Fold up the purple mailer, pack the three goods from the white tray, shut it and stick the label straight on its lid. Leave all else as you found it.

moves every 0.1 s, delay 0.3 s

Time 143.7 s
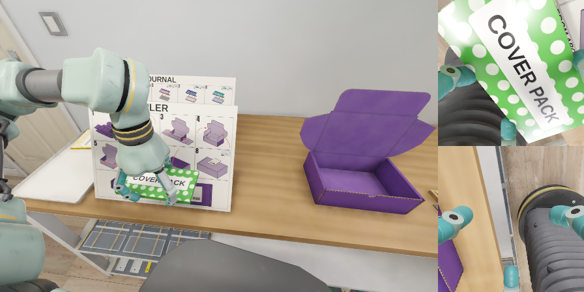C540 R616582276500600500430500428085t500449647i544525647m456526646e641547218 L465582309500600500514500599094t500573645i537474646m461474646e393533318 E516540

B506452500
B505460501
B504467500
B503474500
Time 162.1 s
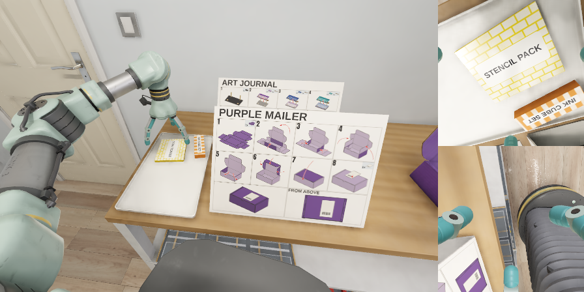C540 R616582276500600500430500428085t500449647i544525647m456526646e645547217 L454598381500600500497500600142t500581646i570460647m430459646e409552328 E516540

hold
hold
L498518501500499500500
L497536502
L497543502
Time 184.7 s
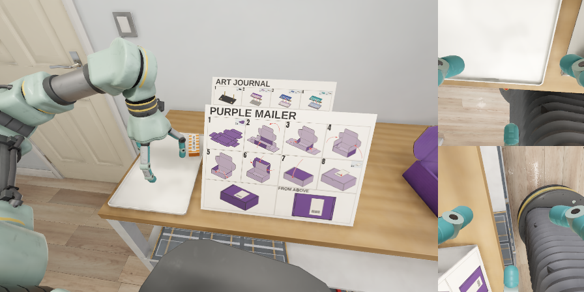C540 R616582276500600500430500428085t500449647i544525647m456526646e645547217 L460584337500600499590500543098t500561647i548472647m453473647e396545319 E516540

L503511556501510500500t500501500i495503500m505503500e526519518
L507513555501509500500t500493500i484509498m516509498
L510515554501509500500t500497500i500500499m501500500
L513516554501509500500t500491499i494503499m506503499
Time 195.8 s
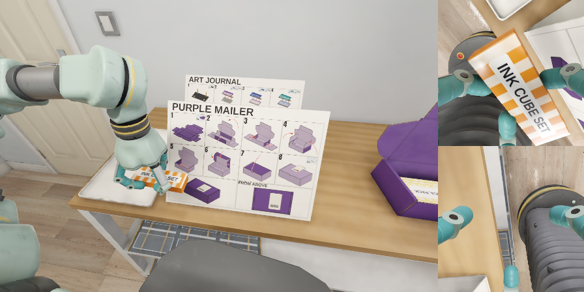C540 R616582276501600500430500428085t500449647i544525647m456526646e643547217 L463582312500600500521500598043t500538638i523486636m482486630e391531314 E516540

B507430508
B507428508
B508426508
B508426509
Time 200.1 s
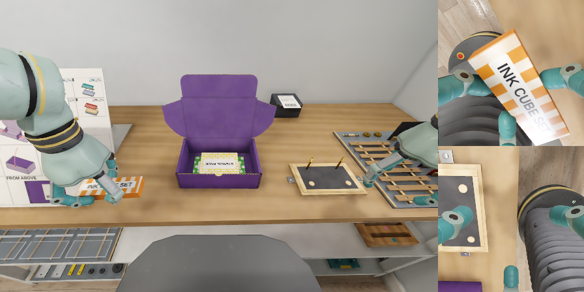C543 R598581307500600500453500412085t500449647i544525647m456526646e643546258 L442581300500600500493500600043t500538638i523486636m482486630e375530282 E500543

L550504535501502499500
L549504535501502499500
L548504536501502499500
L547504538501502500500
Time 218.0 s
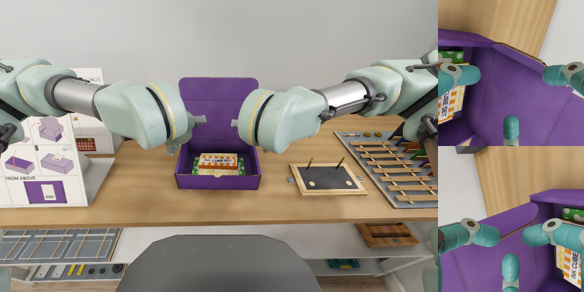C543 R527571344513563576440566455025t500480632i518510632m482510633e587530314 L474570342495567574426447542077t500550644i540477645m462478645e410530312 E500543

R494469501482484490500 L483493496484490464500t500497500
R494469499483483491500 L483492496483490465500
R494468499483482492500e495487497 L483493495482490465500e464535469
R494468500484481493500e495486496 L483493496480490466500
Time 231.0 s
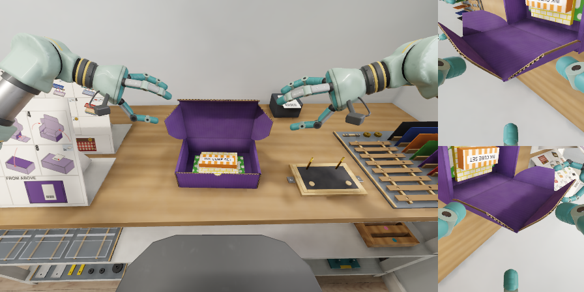C543 R544557349417551523458416535100t500442646i550529647m450529647e633552280 L461558357584551520457584467099t500558646i550471646m450471646e379563292 E500543

hold
hold
hold
hold
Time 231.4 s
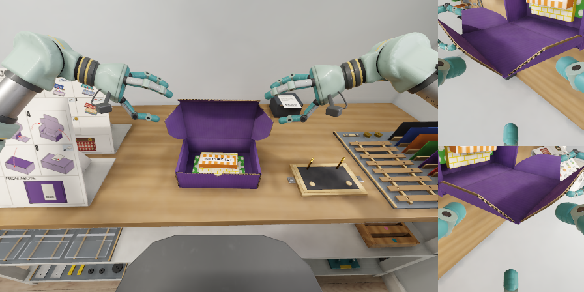C543 R540558356417551524458416535100t500442646i550529647m450529647e627552288 L462558358584551520457584467099t500558646i550471646m450471646e380562293 E500543

R498499499
R498498499 L500499499
hold
hold
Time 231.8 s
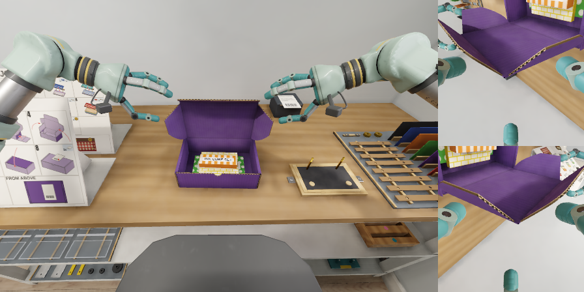C543 R540558356417551524458416535100t500442646i550529647m450529647e627552288 L462558358584551520457584467099t500558646i550471646m450471646e380562293 E500543

hold
R490499502499500500500 L510499501499500500500
R480499505498500500500 L520499504498500499500
R472499507497500501500 L528499506497500499500
R472499507 L528500506
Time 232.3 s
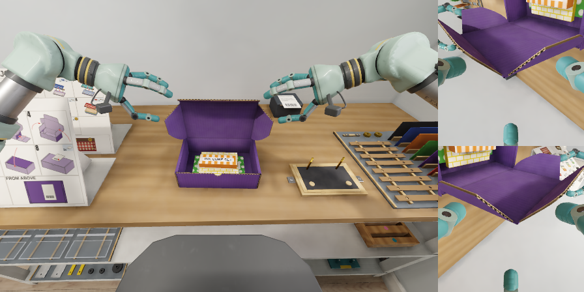C543 R540558356417551524458416535100t500442646i550529647m450529647e627552288 L462558358584551520457584467099t500558646i550471646m450471646e380562293 E500543

R475503504498501501500 L525502503498499499500
R478506499 L522505499
R485510492503500501500 L515509492503499499500
R491510485507500501500t500501500 L508511485507500499500
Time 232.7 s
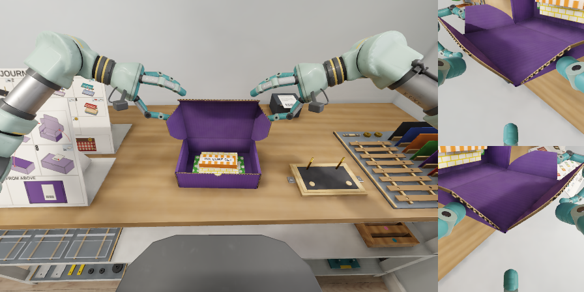C543 R530558359417551522459417537100t500441646i550529647m450529647e622552294 L471558360584551519457583464100t500558646i550471646m450471646e385562298 E500543

R497510480512501502500 L502511480512500498500t500499501
R499508476515501501500e517510480 L500509477515500498500
R499509476517500499500 L501509476517500500500
R497509476518499497500 L502509476517500502500
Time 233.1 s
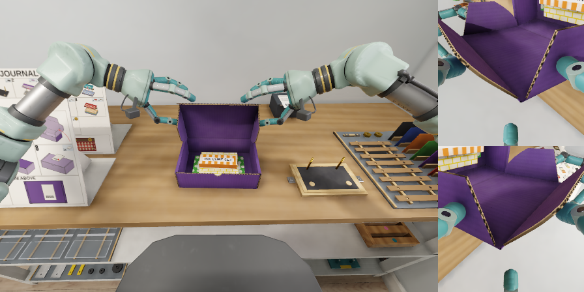C543 R526561356417550525460415534099t500442646i550529647m450529647e621554295 L476561357584549521458585468100t500558646i550471646m450471646e386565299 E500543

R496511477518499495500 L503511476518501504500
R496512478517499494500t500500501 L503512478518501505500
R495513479517500494500i501500499 L503512479518501506500t500501500
R495514480517500494500 L503514480518500505500i501500501
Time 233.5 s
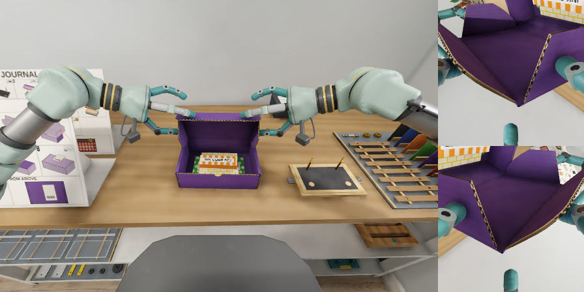C543 R525566348418545536457411513099t500442646i549529647m450529647e628558287 L476566349583545532457589488099t500558647i550471646m450471646e379573290 E500543

R495515480518500494500 L504515480518500505500
R496516481518500494500i501499500 L503516481518499505500
R496517483518501494500 L504517482518499506500i500501500
R496516485516502494500 L503517484516498505500i500502500
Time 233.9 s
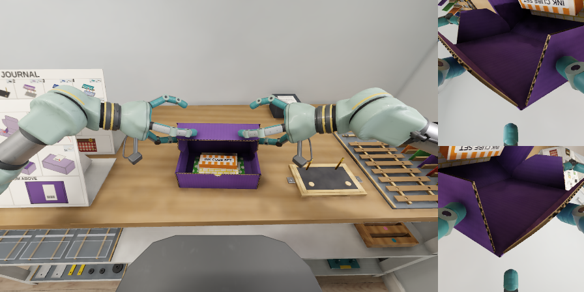C543 R524570342421543544451413496100t500442647i550530646m450529647e631560284 L477570343581543541451587506100t500558647i550470647m450471646e377576286 E500543

R497511489511501496500t500501500 L503512489511499504500t500499500
hold
R499500499502500500500t500501499 L501500498502500500500
hold
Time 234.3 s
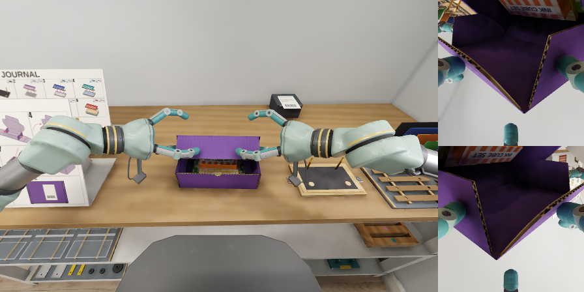C543 R523576336425539554444420479101t500441647i551529646m450529647e632565281 L478576337577538551445580523101t500559647i550470647m450471646e375582280 E500543

hold
Rt500502500 Lt500498500
hold
R500500499499500500500i499500500 L500500499499500500500
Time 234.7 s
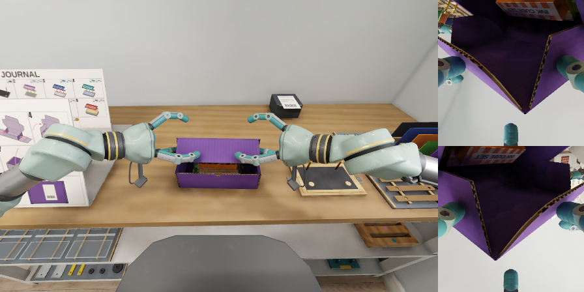C543 R523577336425538555443421477101t500441646i551529646m450529647e632567280 L478577336577538552444579526100t500559647i550471647m450471646e374583279 E500543

R503504497494502500500 L497504498494498500500
R507508495488504501500t500503501 L493509496488496500500i501502499
R510512493484506501500 L489512494484495500500
R511513494483506501500t500501500 L488513494483495500500
R511514495483502502500t500499500 L488514496483497499500t500501500i500503500
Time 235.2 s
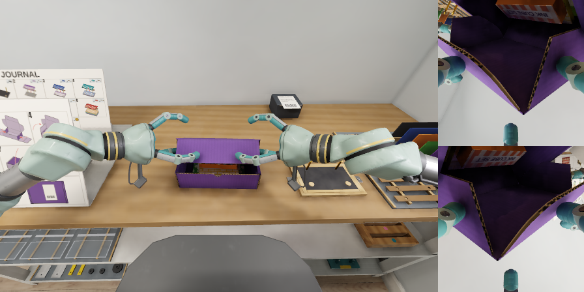C543 R523578335426540554443420481100t500442646i550529646m450529647e632567280 L477578336576540551444580522100t500558647i550470647m450471646e374583279 E500543

R510514498485498503500t500498500i500499500 L490514499484501498500
R508513500487493505500 L492513501487507495500i499502501
R506512502491489507500i501499500 L495511503491511493500
R502511503494489507500 L498511503494511493500i498502501
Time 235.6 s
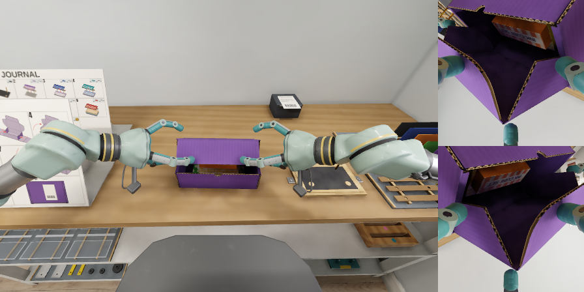C543 R527583333428549549444417501099t500443647i550530646m450529647e634565278 L473584335574549546444583501100t500558647i551471646m450471646e372580277 E500543

R498511503497492505500 L502511503497508496500
R492509501501498498500 L508510501501502502500
R488507499504504491500i499498501 L512507499504496509500i498503500
R486504499505507486500e487491524 L513504498505493514500i497502500
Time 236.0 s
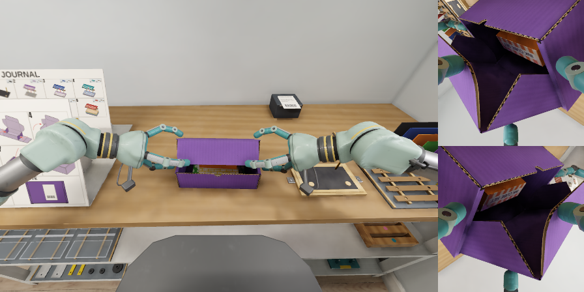C543 R529589334419548533451413504101t500442647i551530646m450529647e635566275 L472589335583547530451587498101t500558647i551471647m450471646e371582275 E500543

R488502500503509484500 L512503499504491516500
R489502502502509484500m501499500 L510503501503491516500
R490502503501510484500t500501500 L510503502502490516500t500499500m501501501
R491503503500510484500i499500500 L509503503501490516500
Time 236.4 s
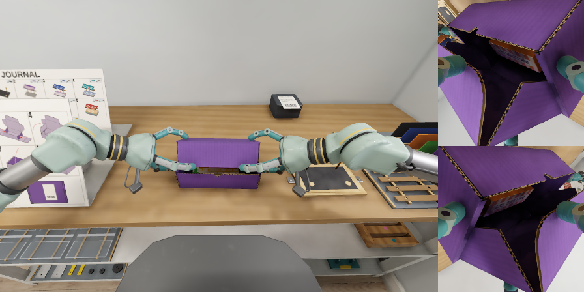C543 R525591334426555539441419503101t500441647i551529647m449530647e633565280 L475591335576555535442581499101t500559647i551472647m449470646e373581279 E500543

R491503503500511485500t500502500m502499500 L509503503500489516500t500498500
R492504503499511485500t500503500 L508504503499489515500i498500500
R493504503498510486500 L508504503499490514500m502502500
R495502503498507490500 L506502502499493510500t500497500i498499500
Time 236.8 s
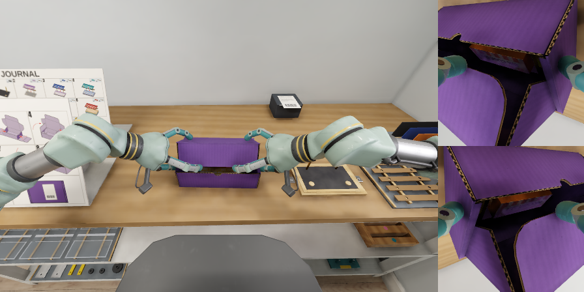C543 R523592335444568547427432511102t500440647i551528647m449529646e625560291 L478592337559568544427568493101t500559646i550472646m449470647e379576289 E500543

R497501502499504495500t500503500i499501499 L503501501
R498500500t500504500 Li498498501
hold
Ri498501500 Lm503503500
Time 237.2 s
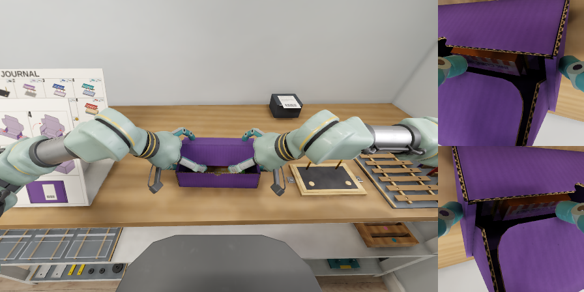C543 R521594337460576551419444520102t500440646i551528647m449530646e615553301 L479594338543576549419556484101t500559646i550473646m448470647e387570299 E500543

Rt500504501m503497501 L501500500499499500500t500496500i498498500m504503500
R498500501497502498500 L502501501497498502500t500496501
R497501502494503496500t500505501i498502501m504497501 L503502502494497504500
R496503504490501493500t500505500 L504503503490499507500i497498500
R496504504487498492500i497502501 L505504503487502509500t500496500m505504501
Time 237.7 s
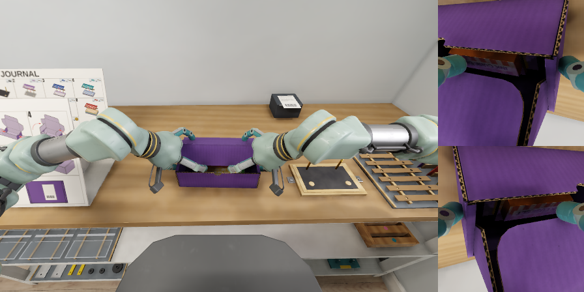C543 R521594337461576551419445520102t500441646i551528646m449530646e614552302 L479594338542576550418555484102t500559646i551472647m448470646e388569300 E500543

R496504502485493492500t500504500i497500500m503497500 L505504502486506509500i497497500
R495503500486490494500t500505500i493497500m508495500 L505504500486510507500m506505501
R496502498488487496500t500508500i489493500m512494500 L504502497487513504500m506504501
R496501496490485498500t500506500i493496500m508497501 L503501496489515502500m506503501
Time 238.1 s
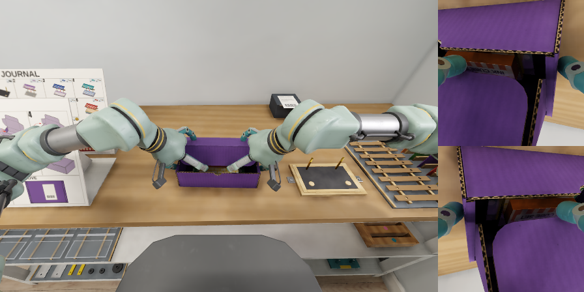C543 R521595338467584544415453526102t500441647i551529647m448531646e610548305 L480595339535583543414547478102t500558647i551472647m447469646e392564304 E500543

R497500496493489500500i495499500m507499501 L503500496493511501500
R497500497t500504500i498502500m504501501 L502500497496506500500m506501501
Rt500503500i500503500m503501500 L502500497i499501500m506500500
R497500498499499500500t500502500i502502500m502501500
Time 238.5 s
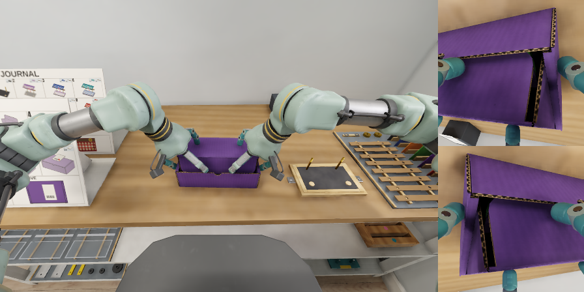C543 R520596337468591527409463519095t500442647i547525647m450527646e607545306 L480596338533591525409538485100t500558647i549469647m449473647e395560307 E500543

Rt500501500i503502500m501501500 Lt500496500i501502500m506499500
R498500498i501501500 Lm506499500
R499499498499500499500i501501500m500502500 L501499497498501501500i501501500
R502495498495500494500t500502500 L499495497495501506500
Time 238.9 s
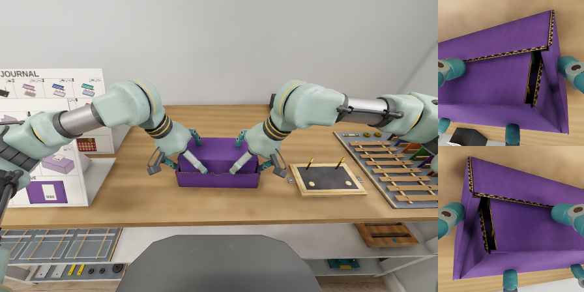C543 R520596336467592522408463516098t500441646i548527647m450528646e607546306 L481596338534592521408537488100t500558647i549470647m449473647e396560307 E500543

R505489497491500488500 L496490497491501513500
R507484495488500484500i501501500 L494485495489501517500
R507482492487500483500m500499500 L494483491488500518500t500500499
R504483486487499486500 L495482485488500514500t500502500m502501501
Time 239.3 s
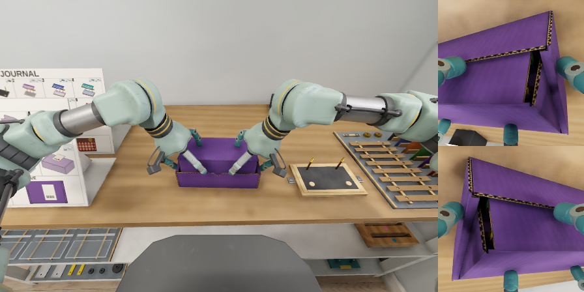C543 R520596336469593521408466516100t500441646i549528647m449530646e606544307 L480596337532593519407535488099t500557647i550471647m450471646e396559307 E500543

R502484481488499490500 L497483481489500511500t500503500m497500500
R500486478489499492500 L498486479489501508500m495500500
R500490479490500493500 L500490480490501507500
R500499485492500495500 L500499485492500505500
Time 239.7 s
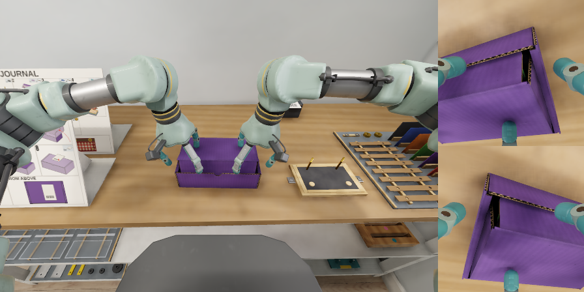C543 R523591333488599506403487520100t500442646i549528647m449529646e597532309 L478591334513599506402514485095t500556646i550471647m455471647e404544311 E500543

R500508492494500498500 L500508491494500503500
R500514496 L500514496496500501500e503514504
R500516498497500500500 L500516498497500500500e501519504
R500515498497500500500i501501500 L500516498497500500500
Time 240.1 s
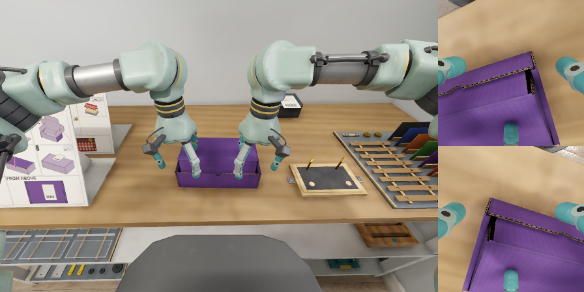C543 R523588326496600494402498520100t500442646i549528647m449529646e593525310 L477588328504600494401503484100t500558647i550471647m450471647e408536312 E500543

R500514498m501499501 L500515498m501500500
R500510498 L500510498498500500500
L500505499
hold
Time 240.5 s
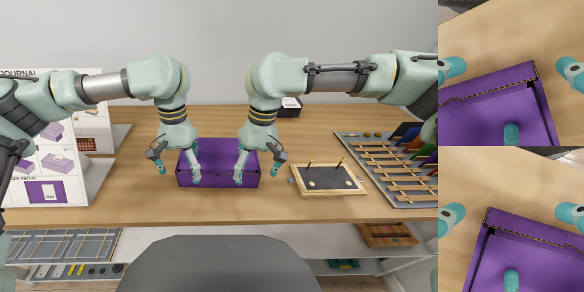C543 R523593325497599489402499520100t500442646i550528647m450529646e592529311 L477593326503599489401502484100t500558647i550471647m450471647e408541313 E500543

R500500499499500500500m501500500
hold
hold
hold
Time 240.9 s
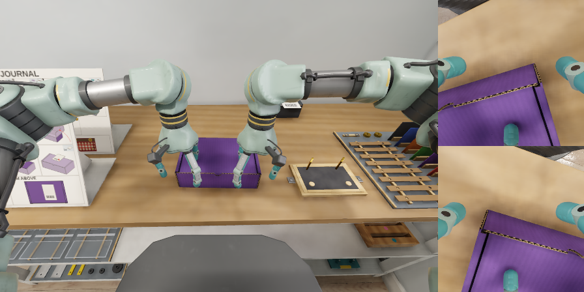C543 R523595325496599489402499520100t500442646i550529647m449529647e592531312 L477595326504599488401502484100t500558647i550471647m449471646e408543313 E500543

R506487499 L494487499m501500501
R512474499 L488474499
R517462499 L483462499
R517462497 L483462498
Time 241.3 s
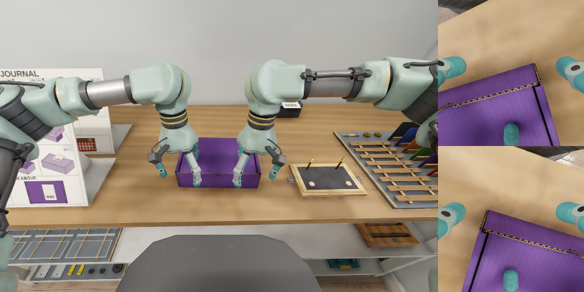C543 R523595325496599488402499520100t500442646i550529647m449529646e593531312 L477595326504599488401502484100t500558647i550471647m450471646e408542313 E500543

R512473498 L488473498m499500500
hold
R501496500 L499496500
hold
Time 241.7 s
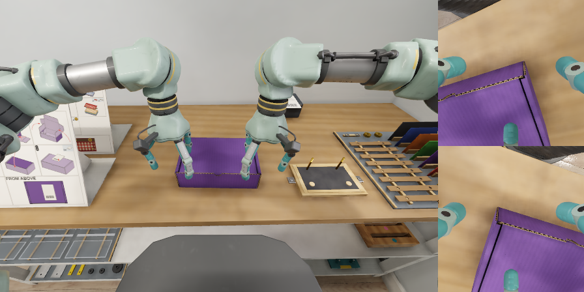C543 R528585325496599488402499520100t500442646i550529647m450529647e596524308 L472585326503599488401501484099t500558647i550471647m450471647e405535310 E500543

hold
R500499498
hold
L501499498
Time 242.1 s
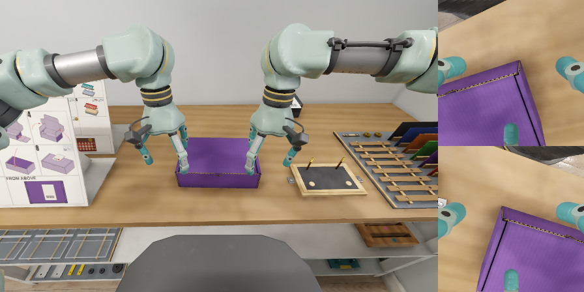C543 R529582325496599488402499520100t500442646i550529647m450529647e597522306 L471582326503599488401501484099t500558647i550471647m450471647e404533309 E500543

R501500498 L501499498
hold
hold
hold
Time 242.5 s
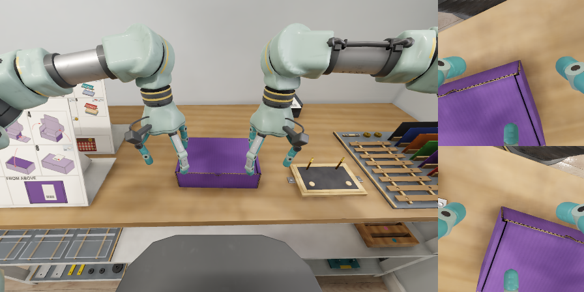C543 R529582325496599488402499520100t500442646i550529647m450529647e597522306 L471582326503599488401501484100t500558647i550471647m450471647e404532309 E500543

B500500501
B496498510
B489493525
B481488543
B476485557
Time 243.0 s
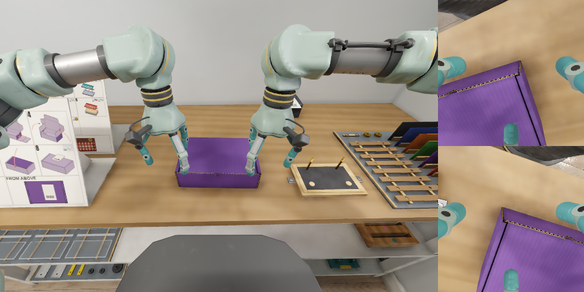C543 R529582325496599488402499520100t500442646i550529647m450529647e597522306 L471582326503599488401501484100t500558647i550471647m450471647e404532309 E500543

R501497496 B473482565
B472482567
B473483563
B478486553
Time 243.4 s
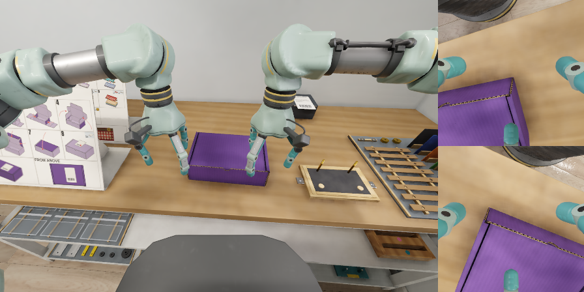C543 R530582324496599488402499520100t500442646i550529647m450529647e597522305 L471582325503599488401501484100t500558647i550471647m450471647e404532308 E500543

B484490538
B492495520
hold
hold
